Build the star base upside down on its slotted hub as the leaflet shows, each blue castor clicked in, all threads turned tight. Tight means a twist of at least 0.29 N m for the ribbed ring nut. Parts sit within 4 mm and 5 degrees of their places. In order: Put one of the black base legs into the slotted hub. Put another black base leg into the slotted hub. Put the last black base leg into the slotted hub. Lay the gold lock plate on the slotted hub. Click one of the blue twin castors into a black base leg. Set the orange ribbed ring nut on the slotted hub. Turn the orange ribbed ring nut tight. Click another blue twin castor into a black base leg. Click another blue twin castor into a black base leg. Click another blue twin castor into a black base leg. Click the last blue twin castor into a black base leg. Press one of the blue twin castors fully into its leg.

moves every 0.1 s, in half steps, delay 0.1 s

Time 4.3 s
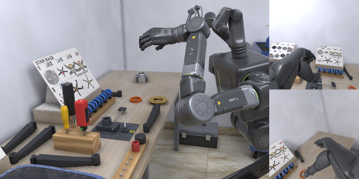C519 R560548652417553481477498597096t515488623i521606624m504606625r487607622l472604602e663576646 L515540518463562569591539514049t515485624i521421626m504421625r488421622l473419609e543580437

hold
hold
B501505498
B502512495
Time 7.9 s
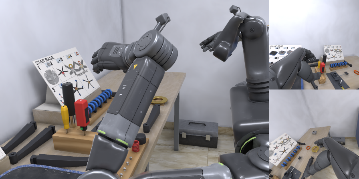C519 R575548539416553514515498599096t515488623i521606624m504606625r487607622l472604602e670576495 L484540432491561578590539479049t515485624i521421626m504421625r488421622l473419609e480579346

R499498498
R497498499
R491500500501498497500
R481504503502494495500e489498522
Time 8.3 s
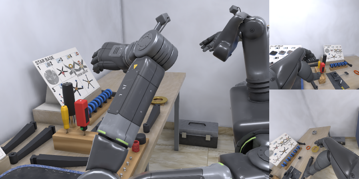C519 R575548539416553514515498599096t515488623i521606624m504606625r487607622l472604602e670576495 L484540432491561578590539479049t515485624i521421626m504421625r488421622l473419609e480579346

R471508509501492493500e480500535
R460512514503490492500e473498543
R449516515503488489500e464496553
R439518514504486487500e457496561
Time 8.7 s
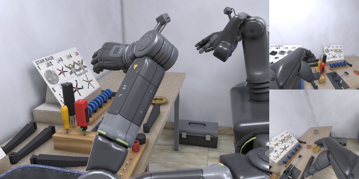C519 R570550541418557509509496600096t515488623i521606624m504606625r487607622l472604602e666575502 L484540432491561578590539479049t515485624i521421626m504421625r488421622l473419609e480579346

R428524513505484484500e446496569
R418530511505482484500e436500572
R409534507506478481500e427500572
R403538501508478480500e417500570
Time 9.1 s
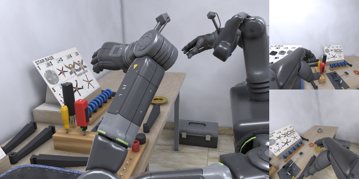C519 R556556545425566502496493600096t515488623i521606624m504606625r487607622l472604602e655575516 L484539432491561578590539479049t515485624i521421626m504421625r488421622l473419609e480579346

R395544494509476479500e407504569
R391546485511474478500e398506564
R388550475513474477500
R388552466513474477500
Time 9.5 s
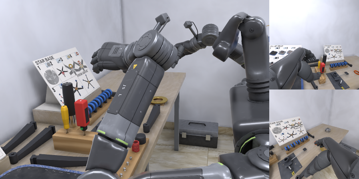C519 R534566544436577493477490597096t515488623i521606624m504606625r487607622l472604602e636575531 L484540432491561578590539479049t515485624i521421626m504421625r488421622l473419609e480579346

R392556457514474479500
R397554450515474481500
R404552442515474481500e387514521
R410550436516476483500
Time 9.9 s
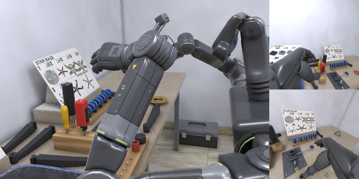C519 R511578537452587490457486589096t515488623i521606624m504606625r487607622l472604602e612578540 L484540432491561578590539479049t515485624i521421626m504421625r488421622l473419609e480579346

R420546433517476484500
R429546433516478487500
R440540437514480488500
R449534441511482492500
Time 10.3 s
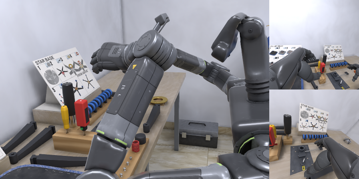C519 R494589524465593493440483578096t515488623i521606624m504606625r487607622l472604602e590581542 L484540432491561578590539479049t515485624i521421626m504421625r488421622l473419609e480579346

R459528447510484493500
R468522456509488495500
R477516465507490496500
R488508477505494497500
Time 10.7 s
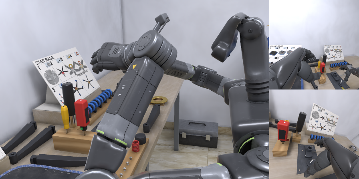C519 R484596513471596496430482569096t515488623i521606624m504606625r487607622l472604602e577583540 L484540432491561578590539479049t515485624i521421626m504421625r488421622l473419609e480579346

R495502487
hold
hold
R502498499
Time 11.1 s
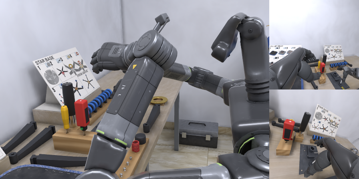C519 R482598510473596498428481567096t515488623i521606624m504606625r487607622l472604602e573584539 L484540432491561578590539479049t515485624i521421626m504421625r488421622l473419609e480579346

hold
hold
hold
R503494496
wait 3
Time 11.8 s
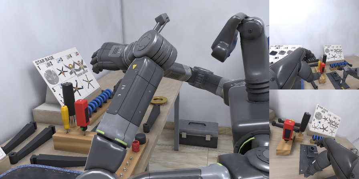C519 R482598510473596498428481567096t515488623i521606624m504606625r487607622l472604602e574584539 L484540432491561578590539479049t515485624i521421626m504421625r488421622l473419609e480579346

R517498480498504501500t500505501i500495501m500494500r500495500l500496502
R535498459496510500500t500511501i500489501m500489500r500489500l500492504
R550496440492514502500t500511501i500488501m500488500r500488500l500492504
R558496425490518503500t500512500i500488500m500488500r500488500
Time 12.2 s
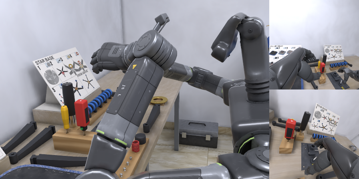C519 R487598505472596497432483571087t515496624i521597626m504598625r488599622l472599605e573584539 L484540432491561578590539479049t515485624i521421626m504421625r488421622l473419609e480579346

R557498414490524503500t500512500i500489500m500488500r500488500l501494503e453480484
R546498406488528502500t500512500i500489500m500488500r500488500l501490503e435456475
R504496412486532503500t500502500i500500499m500499500r500494500e412444458
R457498426484534504500t501514500i500494500m500497500r500495500l500491501e406440445
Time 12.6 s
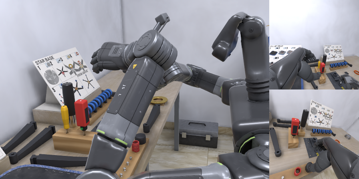C519 R496597487468595494446487583059t515510624i521583626m504584625r488584622l473589609e564579536 L484540432491561578590539479049t515485624i521421626m504421625r488421622l473419609e480579346

R424502436485534506500t500501500i500498500m500497500r500498500l500498500e411438438
R410504445488530506500t500503500i500495500m500495500r500496500l500496500e423440434
R404514455490526507500t500501500m500499500r500498500e434444433
R403522465493520508500t501521496i500489499m500496499e443466438
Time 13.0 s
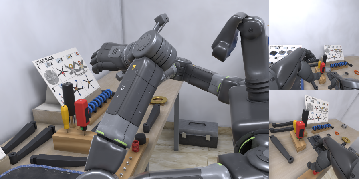C519 R479599475462592493467494594052t515513625i521581625m504581625r488580622l473583609e545567524 L484540432491561578590539479049t515485624i521421626m504421625r488421622l473419609e480579346

R400530473495514507500t500501500i500499500m500498500e444498441
R399534479496512505500e443520439
R399536480496510505500e448524439 L502498499
R400538478496510505500
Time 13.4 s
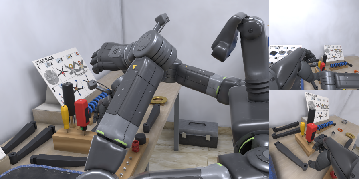C519 R457606470459591494479497598046t515517624i521578625m504579625r488580622l473581609e533564511 L484540432491561578590539479049t515485624i521421626m504421625r488421622l473419609e480579346

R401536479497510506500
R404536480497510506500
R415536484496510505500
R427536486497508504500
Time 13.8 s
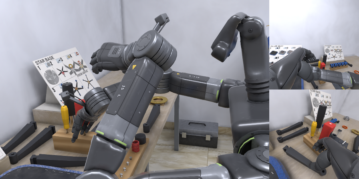C519 R436613466455589495486499599049t515515625i521579625m504579625r488580622l473581609e523570496 L484540431491561578590539479049t515485624i521421626m504421625r488421622l473419609e480579346

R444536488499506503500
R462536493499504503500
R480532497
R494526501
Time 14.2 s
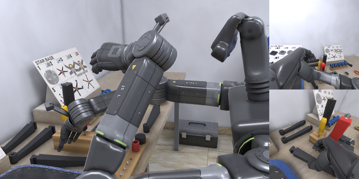C519 R425621464454589496491500600049t515515625i521579625m504579625r488580622l473581609e517576483 L484540431491561579590539479049t515485624i521421626m504421625r488421622l473419609e480579346

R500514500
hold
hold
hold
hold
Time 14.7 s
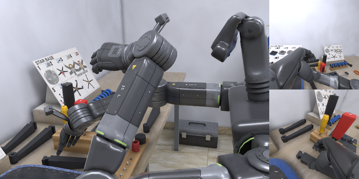C519 R424624464454589496491500600049t515515625i521579625m504579625r488580622l473581609e517579482 L484540431491561579590539479049t515485624i521421626m504421625r488421622l473419609e480579346

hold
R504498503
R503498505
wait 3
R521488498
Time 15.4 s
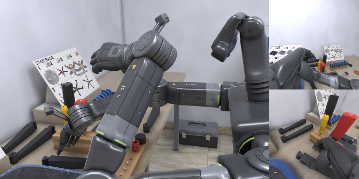C519 R424624464454589496491500600049t515515625i521579625m504579625r488580622l473581609e517579482 L484540431491561579590539479049t515485624i521421626m504421625r488421622l473419609e480579346

R540478495
R552472495499500503500
R554474495
R543490496
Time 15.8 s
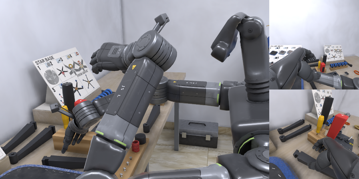C519 R431621463453588496491500600049t515515625i521579625m504579625r488580622l473581609e518577488 L484540431491561579590539479049t515485624i521421626m504421625r488421622l473419609e480579346

R527512495e504502512
R512524498
R504520500
R503510501
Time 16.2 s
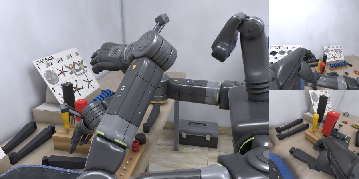C519 R437622462453588496491500600049t515515625i521579625m504579625r488580622l473581609e520577492 L484540431491561579590539479049t515485624i521421626m504421625r488421622l473419609e480579346

hold
hold
hold
hold
R502516499500502500500
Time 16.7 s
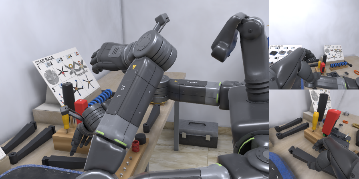C519 R437624462453588496491500600049t515515625i521579625m504579625r488580622l473581609e520578492 L484540431491561579590539479049t515485624i521421626m504421625r488421622l473419609e480579346

R502532499
R502544499
R503542501
R503540501
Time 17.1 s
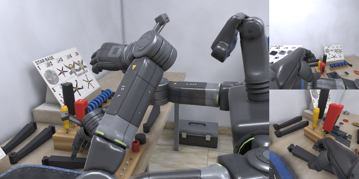C519 R437630462453588496492500600049t515515625i521579625m504579625r488580622l473581609e520582491 L484540431491561579590539479049t515485624i521421626m504421625r488421622l473419609e480579346

R503532501500500500500e499514494
R503524501
R501514502
hold
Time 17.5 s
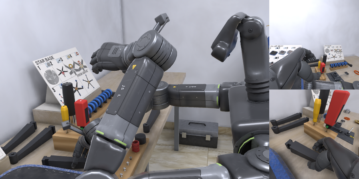C519 R437637462453588496491500600049t515515625i521579625m504579625r488580622l473581609e520585490 L484540431491561579590539479049t515485624i521421626m504421625r488421622l473419609e480579346

R502500499
hold
hold
Rt500502500i500497500m500497500r500497500l500499500
Rt500505500i500495500m500495500r500495500l500496500
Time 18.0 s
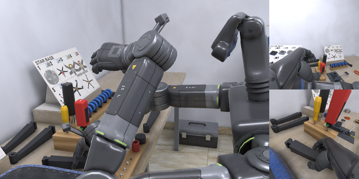C519 R437639462453588496492500600049t515515625i521579625m504579625r488580622l473581609e520586490 L484540431491561579590539479049t515485624i521421626m504421625r488421622l473419609e480579346

Rm500495500r500495500
Rt500504500i500495500m500495500r500495500l500496500
Rt500504500i500496500m500495500r500495500l500496500
Rt500504500i500496500m500495500r500495500l500496500
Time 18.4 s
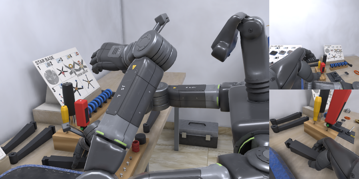C519 R437639462453588496492500600038t515520625i521573625m504573625r488573622l473577609e520586490 L484540431491561579590539479049t515485624i521421626m504421625r488421622l473419609e480579346

Rt500504500i500496500m500495500r500495500l500496500
Rt500505500i500498500m500495500r500495500l500496500
Rt499505500i500501500m500498500r500495500l500496500
Rt500506498i500497499m500498499r500496500l500494500
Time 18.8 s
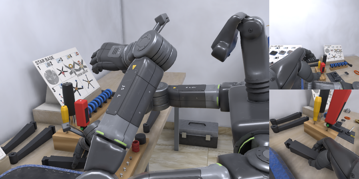C519 R437639462453588496492500600030t515524625i521570625m504568626r488567622l473572609e520586490 L484540431491561579590539479049t515485624i521421626m504421625r488421622l473419609e480579346

Rt501519495i500490498m500495498r500497499
Rt503530489i499484496m500491497r500495498
Rt503533487i499484495m500490496r500494498
Rt503533487i499483495m500489496r501495498l500498500
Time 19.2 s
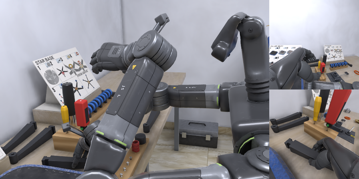C519 R437639462453588496491500600027t516526624i521569625m504568625r487566622l472567610e520586490 L484540431491561579590539479049t515485624i521421626m504421625r488421622l473419609e480579346

hold
Ri500482495m501489496
hold
hold
Ri500485496
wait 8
R503472501 L485510492497498499500
R504446503 L467526484496496497500
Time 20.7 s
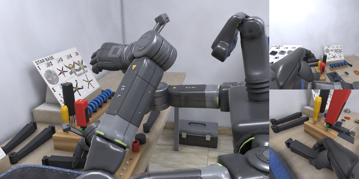C519 R437639462453588496491500600027t516527624i521569625m504568625r488566621l472565609e520586490 L484540431491561579590539479049t515485624i521421626m504421625r488421622l473419609e480579346

R513422504500494500500 L449540472493494495500
R531418507499488498500e517452541 L439546466491494496500
R556428516499476498500e534456570 L430554465490492494500
R577452523501466497500e549470589 L427558464490492494500
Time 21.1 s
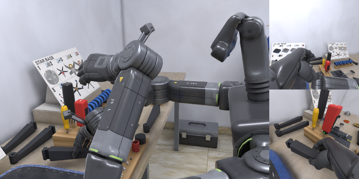C519 R440625463454588494487500599027t517527624i521569625m504568625r488566621l472565609e521579495 L473548426490565575592535481049t515485624i521421626m504421625r488421622l473419609e481586339

R589468528501462497500e563482598 L423560461490492494500
R590476525499462498500e567488589 L423560461489490492500
R589474523499460498500e577486586 L423556461491490491500
R591474523501460497500e582488579 L427556464492492493500
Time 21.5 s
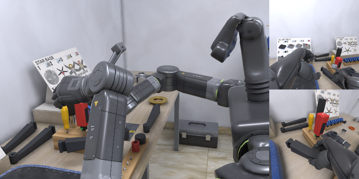C519 R457618467458589483462500593027t517527624i521569625m504568625r488566621l472565609e534574514 L456561418490571569594529484049t515485624i521421626m504421625r488421622l473419609e485594330

R590472525501460497500e588492574 L432552465493492495500
R589474523501462497500e591494565 L443544469493492495500
R587476524501462497500e597496560 L450538474493494495500
R584474522501462497500e600500554 L460528480495496496500
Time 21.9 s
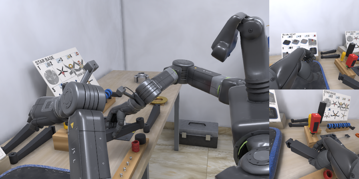C519 R476613471465590473438500579027t517527624i521570625m504568625r488566621l472565609e553572529 L441572411490576565596523488049t515485624i521421626m504421625r488421622l473419609e488599324

R578478520499464498500e599502543 L472522485496496497500
R570480518500468500500e591502531 L481514490
R557482513502474499500 L490506494
R546484510502480499500 L498500496
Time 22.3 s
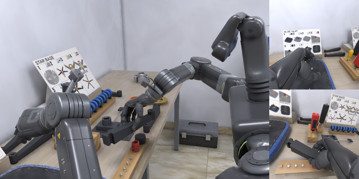C519 R492609475474590465420500560027t517527624i521570625m504568625r488566621l472565609e574572539 L434578408490578562597521490049t515485624i521421626m504421625r488421622l473419609e489600323

R533488507499484498500
R525490505499488498500
R515494503
hold
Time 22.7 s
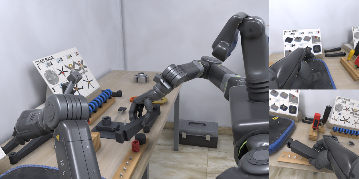C519 R500607476479591463413501550027t517527624i521570625m504568625r488566621l472565609e584572541 L434578407490578562597521490049t515485624i521421626m504421625r488421622l473419609e489601323

hold
hold
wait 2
R501496497 L504496500
hold
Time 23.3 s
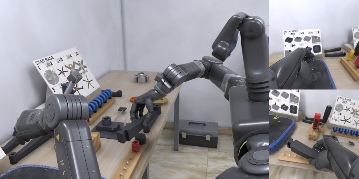C519 R500607476480591463413501550027t517527624i521570625m504568625r488566621l472565609e585573541 L434578407490578562597521490049t515485624i521421626m504421625r488421622l473419609e489601323

hold
hold
B503499498
B510496491
B521491482
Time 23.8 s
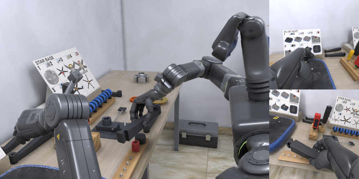C519 R500607476480591463413501550027t517527624i521570625m504568625r488566621l472565609e584573541 L434578408490578562597521490049t515485624i521421626m504421625r488421622l473419609e488600324

B532487472
B541483465
B549480459
B553478455
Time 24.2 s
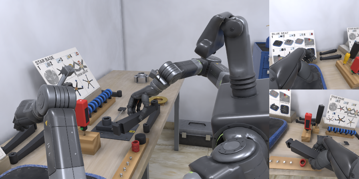C519 R496607492477591465418501557027t517527624i521570625m504568625r488566621l472565609e585573551 L425578429495577563596521482049t515485624i521421626m504421625r488421622l473419609e472601341

B556476452
B556475452
L504496502 B552477455
B548479458
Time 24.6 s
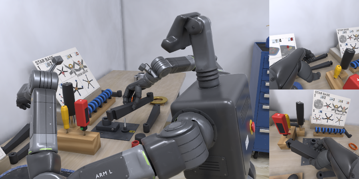C519 R490607524472591468426501568027t517527624i521570625m504568625r488566621l472565609e587573568 L410578471504578563593521469049t515485624i521421626m504421625r488421622l473419609e445601377

B542482463
B534486470
B524491479
B513495489
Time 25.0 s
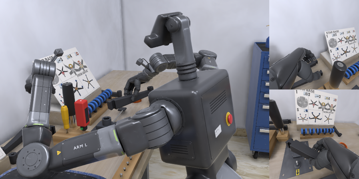C519 R490607549469591471434501575027t517527624i521570625m504568625r488566621l472565609e591572581 L405578506511578562588521458049t515485624i521421626m504421625r488421622l473419609e428600407

hold
hold
hold
hold
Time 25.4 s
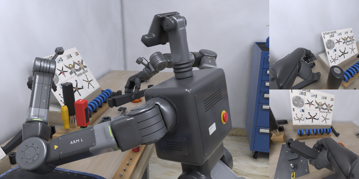C519 R490606552468591472436501577027t517527624i521570625m504568625r488566621l472565609e592572584 L405577511512578562588521457049t515485624i521421626m504421625r488421622l473419609e426600413

hold
hold
hold
hold
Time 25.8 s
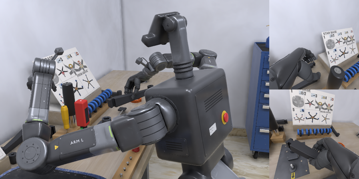C519 R490607553468591472436501577027t517527624i521570625m504568625r488566621l472565609e591573584 L404578511512578562588521457049t515485624i521421626m504421625r488421622l473419609e426600413

hold
hold
L509480487
L520460472499498499500
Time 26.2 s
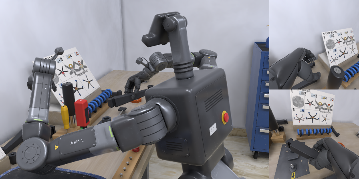C519 R490607552468591472436501577027t517527624i521570625m504568625r488566621l472565609e591573584 L404578511512578562588521457049t515485624i521421626m504421625r488421622l473419609e426600413

L529440459496496499500
L534430453494496497500
L538420446494498497500
L538416443494496497500
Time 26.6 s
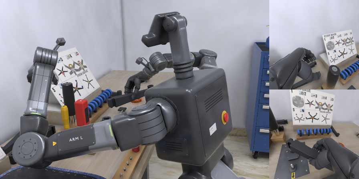C519 R490607552468591472436501577027t517527624i521570625m504568625r488566621l472565609e591573584 L409567504511579560589519458049t515485624i521421626m504421625r488421622l473419609e424594412

L537412441494496497500
L526414445493494496500e498420490
L483438468488492492500e501424493
L436468493485488489500e501446514
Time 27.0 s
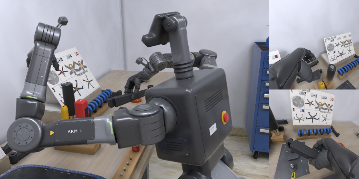C519 R490607552468591472436501577027t517527624i521570625m504568625r488566621l472565609e591572584 L416550492511581557591516461049t515485624i521421626m504421625r488421622l473419609e423580411

L416512516487490491500e498482526
L418548528490492493500e498510517
L431572529494494497500
L442582526497496500500
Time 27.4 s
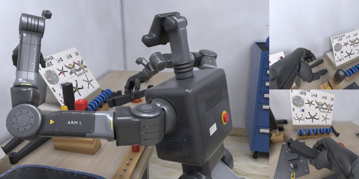C519 R490607553468591472436501577027t517527624i521570625m504568625r488566621l472565609e591573584 L401551494513586550594505466049t515485624i521421626m504421625r488421622l473419609e423574414

L445590525
L446590527499498499500
L446590530
L446588530499498499500
